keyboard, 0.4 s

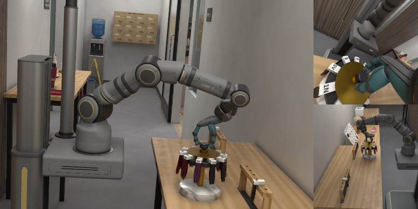R 201 407 1423, 0 100 0, -86 0 52, 39, tips 13 13 105, 18 65 106, 3 65 105. Base. Camera 594, 2 19 98, 100 -8 0

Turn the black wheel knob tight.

> x14 thumb 0 11 0 index 0 -9 0 middle 0 -9 0
